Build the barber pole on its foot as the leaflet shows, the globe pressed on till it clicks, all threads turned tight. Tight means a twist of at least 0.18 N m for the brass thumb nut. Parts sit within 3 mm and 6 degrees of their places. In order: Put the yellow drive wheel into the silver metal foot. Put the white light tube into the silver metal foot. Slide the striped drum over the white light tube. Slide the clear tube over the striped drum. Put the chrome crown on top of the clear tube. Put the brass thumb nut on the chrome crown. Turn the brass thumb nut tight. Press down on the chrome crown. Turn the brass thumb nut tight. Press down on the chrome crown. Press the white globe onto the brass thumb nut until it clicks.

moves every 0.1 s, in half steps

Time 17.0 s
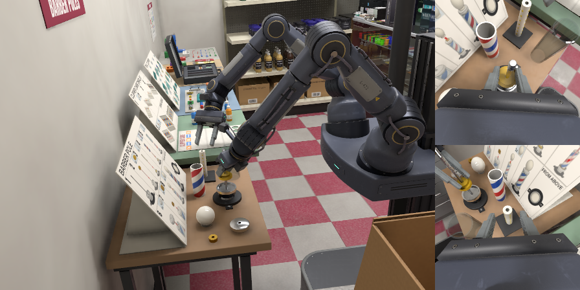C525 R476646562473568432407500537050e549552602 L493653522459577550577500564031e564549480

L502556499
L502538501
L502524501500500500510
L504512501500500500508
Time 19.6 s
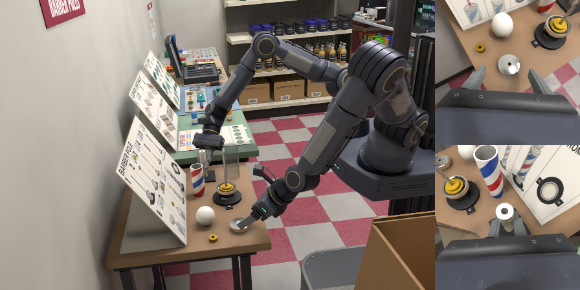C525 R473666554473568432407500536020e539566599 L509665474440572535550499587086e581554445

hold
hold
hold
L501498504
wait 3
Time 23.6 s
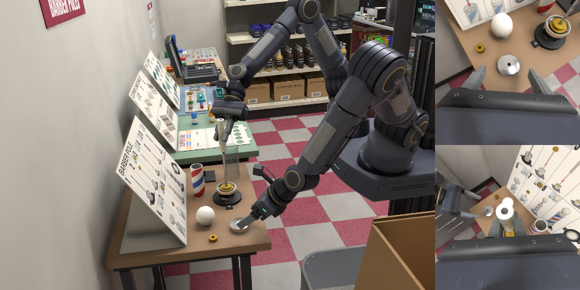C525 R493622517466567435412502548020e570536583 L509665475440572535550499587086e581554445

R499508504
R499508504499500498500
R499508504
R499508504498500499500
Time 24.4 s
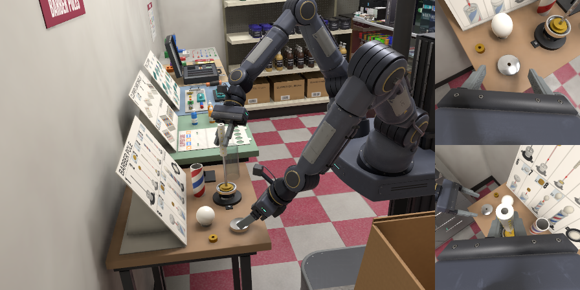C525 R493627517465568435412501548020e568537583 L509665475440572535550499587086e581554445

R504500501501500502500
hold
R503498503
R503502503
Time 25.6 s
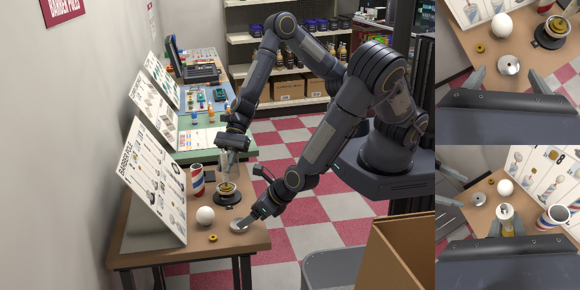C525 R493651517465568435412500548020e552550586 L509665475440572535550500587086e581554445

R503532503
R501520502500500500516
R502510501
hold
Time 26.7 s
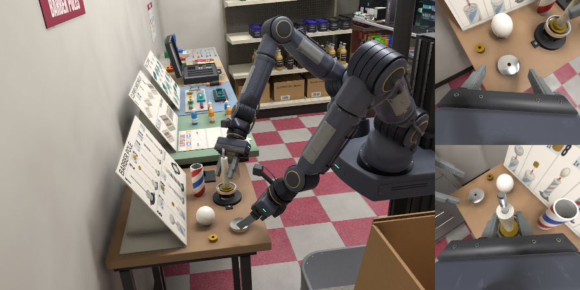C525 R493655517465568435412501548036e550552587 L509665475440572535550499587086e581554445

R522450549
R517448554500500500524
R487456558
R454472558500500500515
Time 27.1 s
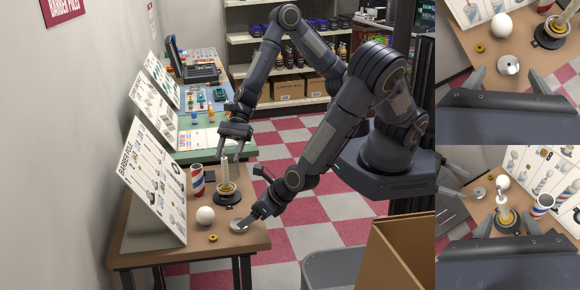C525 R495644529465568435412500548060e557544594 L509665475440572535550499587086e581554445

R423498542 L502500501
R410518528500500500504
R423522519
R446514515
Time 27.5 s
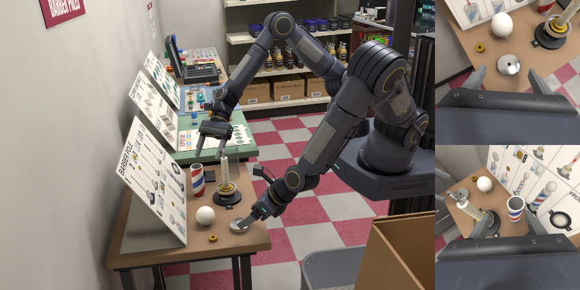C525 R480646535465568435412501548070e551550591 L509666474440572535550500587086e581554445

R473504507
R493500502
hold
hold
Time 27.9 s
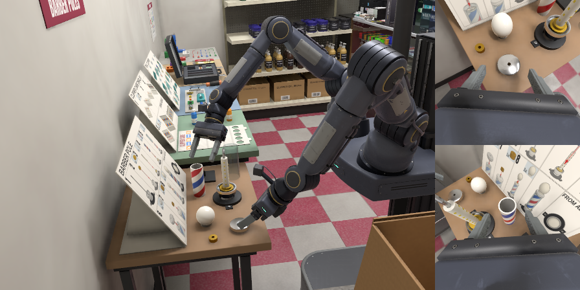C525 R474647536465568435412500548070e549552591 L509665475440572535550500587086e581554445

R494518490
R489538478
R485552471
R485552471
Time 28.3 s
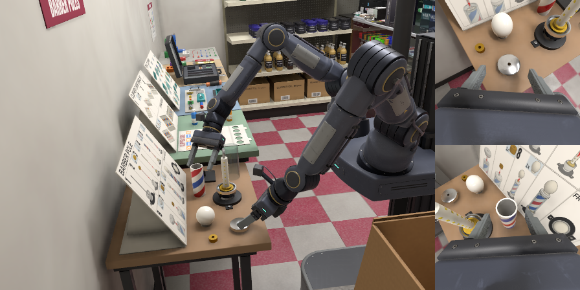C525 R472656531465568435412500548070e545558588 L509665474440572535550500587086e581554445

R486550474
R487542478e480540474
R493530481e485532477
R497520487
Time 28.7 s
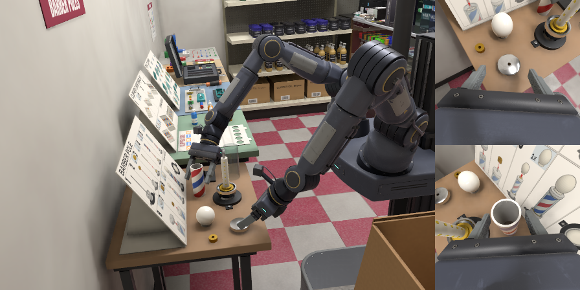C525 R469664526465568435412500548070e540566584 L509665474440572535550499587086e581554445

R499510498 L501498502
R500502500
hold
R502498501500500500463
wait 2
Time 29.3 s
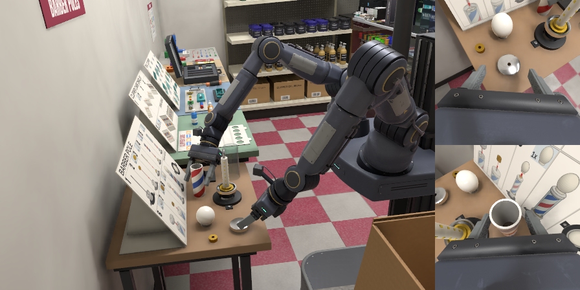C525 R469665526465568435412500548070e540568584 L509665475440572535550499587086e581554445

hold
hold
hold
hold
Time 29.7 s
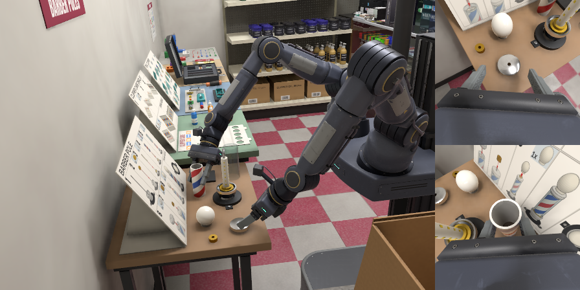C525 R469665526465568435412500548041e540568584 L509665475440572535550499587086e581554445

hold
hold
R501498502500500500492
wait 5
R504474501
R504446501
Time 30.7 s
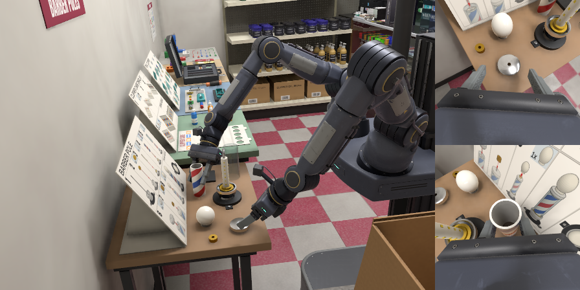C525 R469665526465568436412500548041e540566583 L509665475440572535550499587086e581554445

R506418500
R509404498
R511394499
R513392497
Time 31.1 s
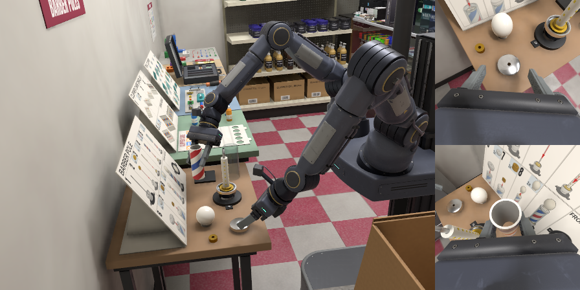C525 R470644526465568436412500548041e549554582 L509665475440572535550499587086e581554445

R522396494
R536402489
R552410483
R564420478
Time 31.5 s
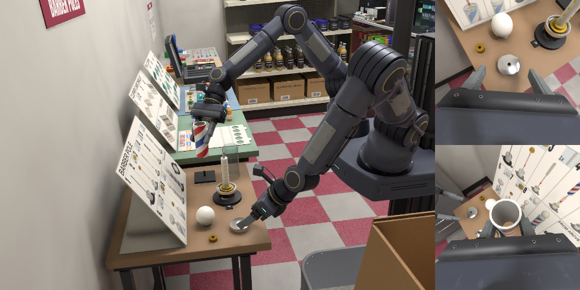C525 R477623523465568435412500548041e562542582 L509665475440572535550499587086e581554445

R571438475
R569454475
R555486479
R541512486e516492496
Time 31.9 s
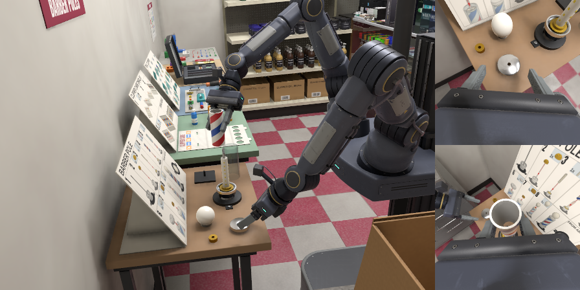C525 R491614518465568436412500548041e574534583 L509665475440572535550499587086e581554445

R520516495
hold
hold
R503498503
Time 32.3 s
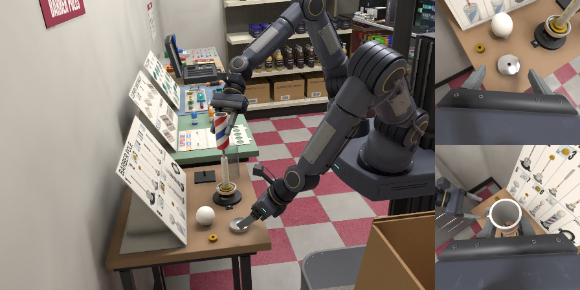C525 R493616517465568436412500548041e574534582 L509665475440572535550499587086e581554445

R503502503
R502524501
R502550501
R501572502
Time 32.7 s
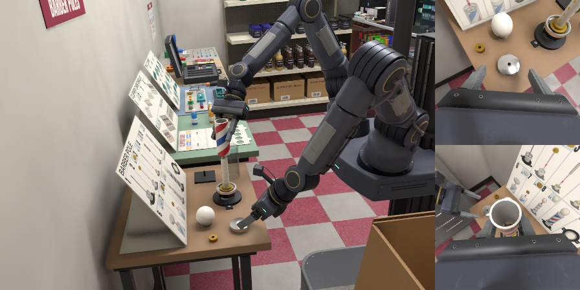C525 R493624517465568436412500548041e571535582 L509665474440572535550499587086e581554445

R501584502
R501588502
R501590502e436548516
R501576502e444544516
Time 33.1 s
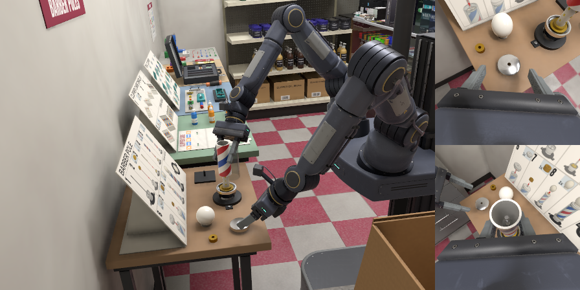C525 R493641517465568436412500548041e558544585 L509665475440572535550500587086e581554445

R503560503e455540513
R503542503e468530510
R503528503e480522505
R504510501
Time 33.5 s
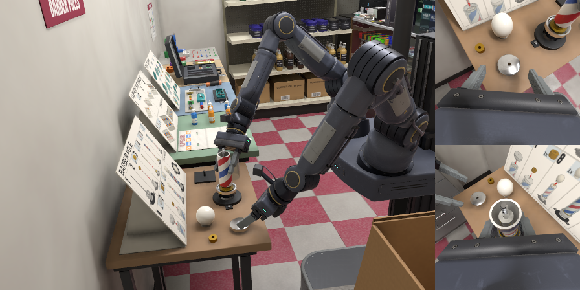C525 R493651517465568435412500548041e551550588 L509665475440572535550499587086e581554445

R503504503
hold
hold
R502500501
R502502501
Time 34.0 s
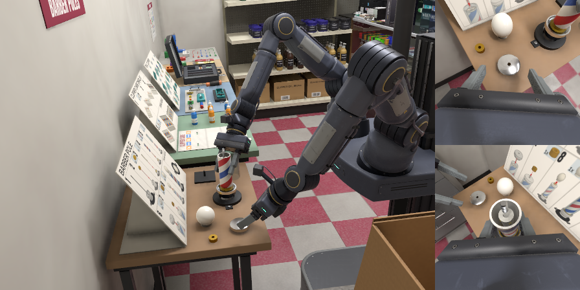C525 R493652517465568436412500548041e551551588 L509665475440572535550499587086e581554445

R502506501499500502500
R501506502
R501504502
R501502502
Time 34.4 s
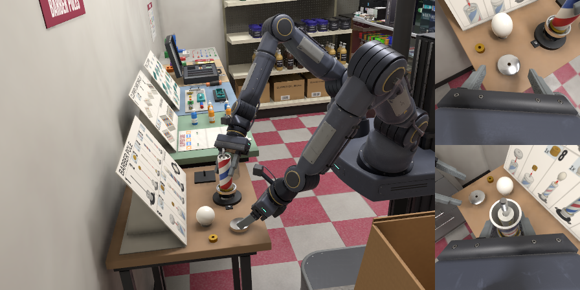C525 R493653517465568435412500548041e550552588 L509665475440572535550499587086e581554445

hold
hold
hold
R502502501
R502504501500500500514
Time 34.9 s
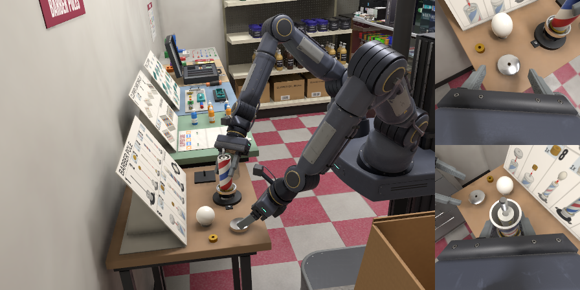C525 R493653517464568435412500548041e550552588 L509665475440572535550499587086e581554445

hold
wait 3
R501500502
hold
hold
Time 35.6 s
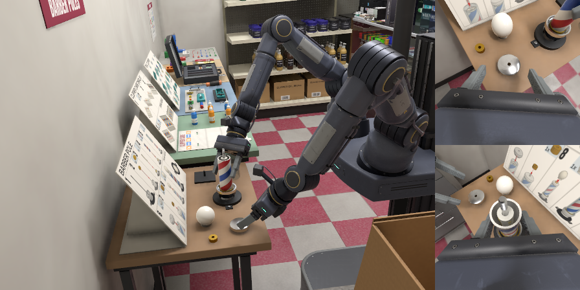C525 R493654517465568435412500548055e549552588 L509665475440572535550499587086e581554445

hold
R512482518
R522464535500500500504
R525452548
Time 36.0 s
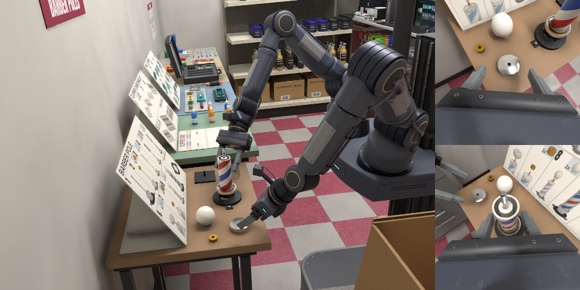C525 R496649521464568436412500548055e552549591 L509665475440572535550499587086e581554445

R525452554500500500510
R523450568
R524452583502500499510
R522462595503500497500
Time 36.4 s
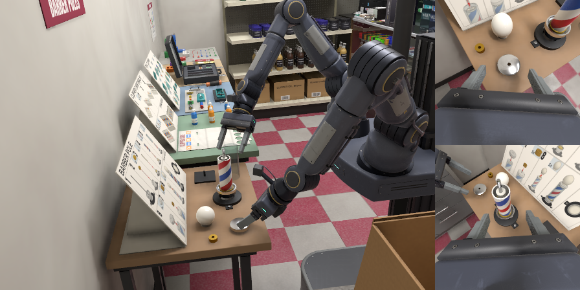C525 R500639537465568436412500548073e563540599 L509665475440572535550499587086e581554445

R519478600505500497507
R516504604505500497500
R517526600505500497504
R514530578
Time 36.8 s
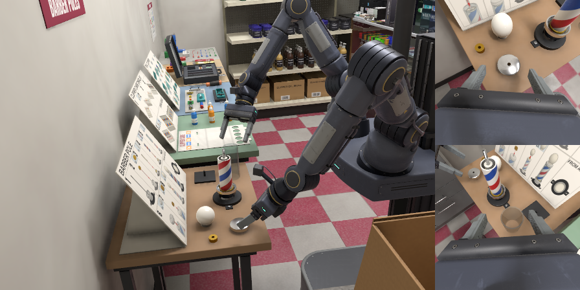C525 R504641558466571439413500549084e569536608 L509665475440572535550499587086e581554445

R510524554
R507514529501498498500
hold
hold
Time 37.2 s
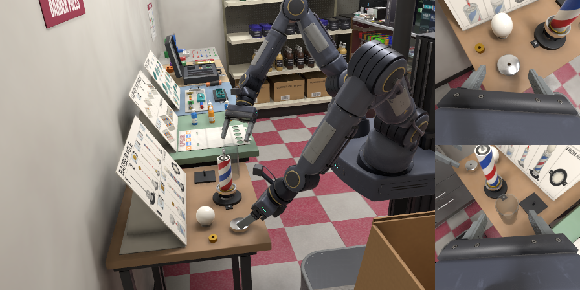C525 R504643563467572438412500548084e568538611 L509665475440572535550500587086e581554445

R502498501
R500502500
R496518491
R489538478e461524483
R485550471
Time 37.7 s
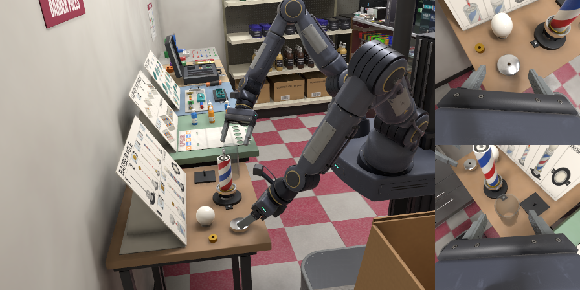C525 R503648561467572438412501548084e564540610 L509665475440572535550500587086e581554445

R485552469
R487550472
R488542476
R492530483
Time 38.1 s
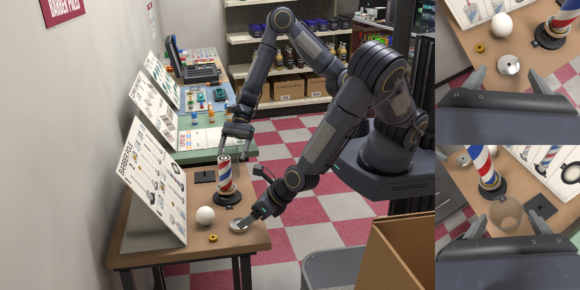C525 R500657555467572439412501548084e554548607 L509665475440572535550500587086e581554445

R495520488
R500510494
hold
hold
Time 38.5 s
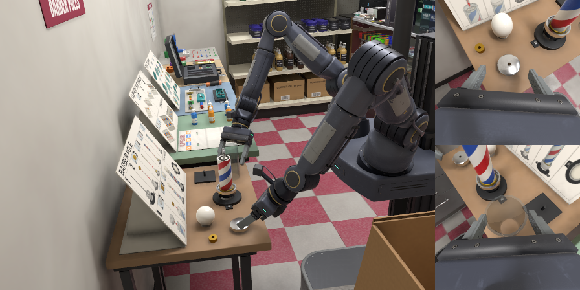C525 R499661553467572439412500548084e552550607 L509665475440572535550500587086e581554445

R501498502500502500463
hold
hold
hold
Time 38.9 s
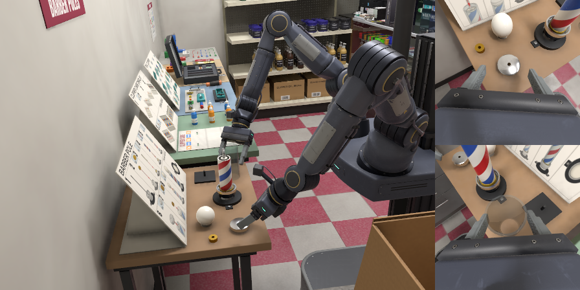C525 R499661553467572439413500548070e552550607 L509665475440572535550500587086e581554445

hold
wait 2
R502498501500500500491
hold
hold
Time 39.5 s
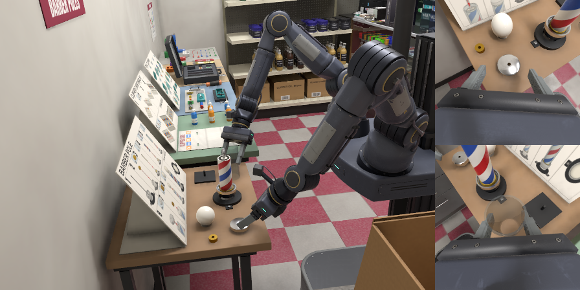C525 R499661553467572439413501548055e552550607 L509665475440572535550500587086e581554445

R501472498
R502444494
R501416488
R499402479
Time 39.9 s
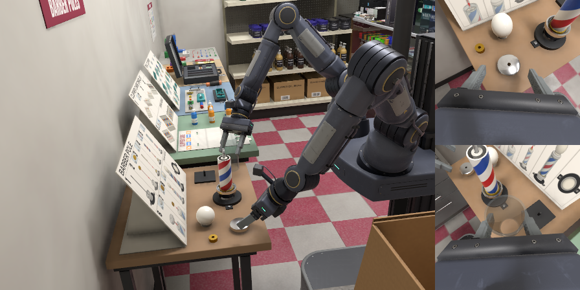C525 R499648551466572439413500549055e558544605 L509665475440572535550500587086e581554445

R495394465
R493398455
R493406442
R491410433499500502500
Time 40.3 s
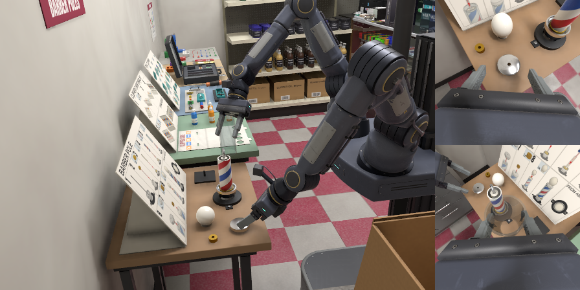C525 R497630542467572439412500548055e571534598 L509665475440572535550500587086e581554445

R492416430
R491420431
R490430429
R491450431
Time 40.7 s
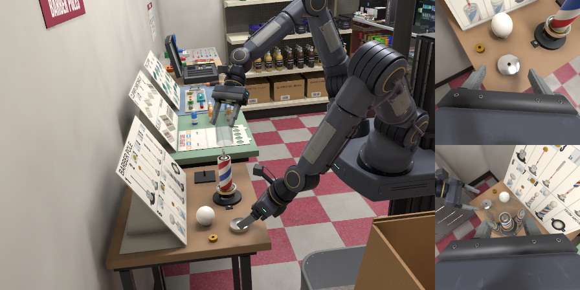C525 R495613527466572439412500548055e577531588 L509665475440572535550500587086e581554445

R493482442
R496508460
R497512481
hold
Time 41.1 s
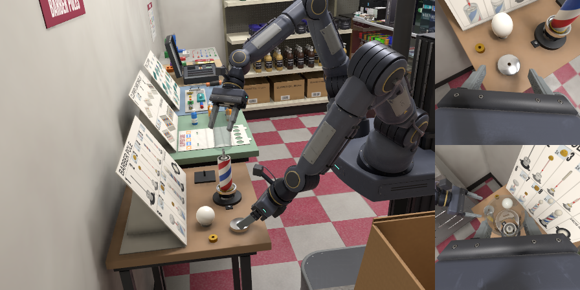C525 R493613517466572439412500548055e576533582 L509666474440572535550499587086e581554445

hold
R503498503
R503502503
R501524502
R501552502
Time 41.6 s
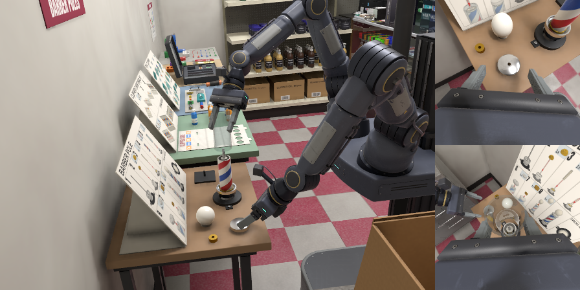C525 R493615517466572439412500548055e575534582 L509665475440572535550500587086e581554445

R502574501e460522494
R501584502
R503592503
R503592505
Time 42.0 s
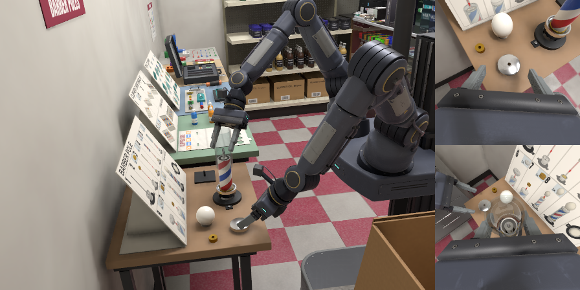C525 R493633517466572439412500548055e565539582 L509665474440572535550500587086e581554445

R501578502
R503564503
R503544503
R501526502
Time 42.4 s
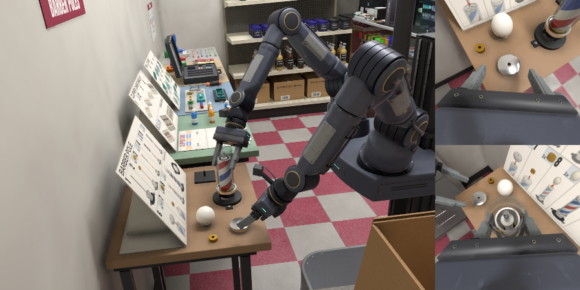C525 R493647517466572439412500548055e555547587 L509665475440572535550499587086e581554445

R501512502
hold
hold
R502496501
R502498501
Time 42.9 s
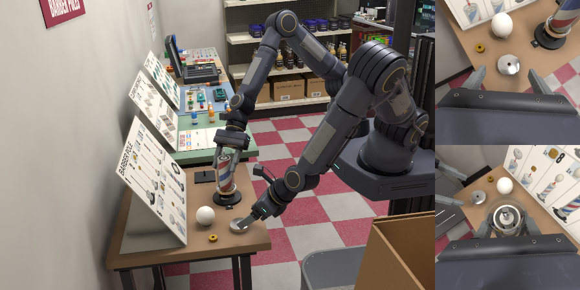C525 R493649517466572439412500548055e553548588 L509665475440572535550499587086e581554445

R502502501
R501508502
R501508502
R501508502
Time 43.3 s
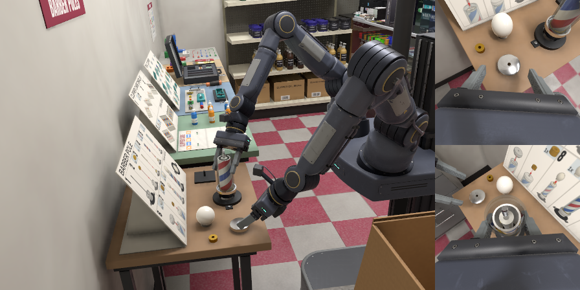C525 R493650517466572439412500548055e552550588 L509665475440572535550499587086e581554445

hold
hold
hold
R502504501
R502508501500500500514
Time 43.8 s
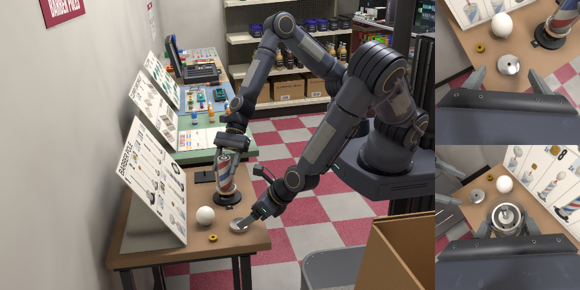C525 R493651517466572439412500548055e551551589 L509665475440572535550499587086e581554445

hold
hold
hold
hold
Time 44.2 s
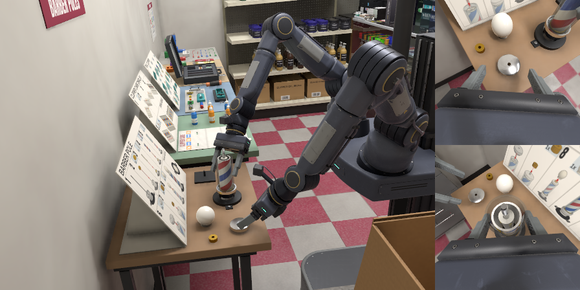C525 R493652517466572439412500548069e550551589 L509665475440572535550499587086e581554445

hold
R509484515 L491514512
R517468529 L478530521
R521456539500500500503 L473536524
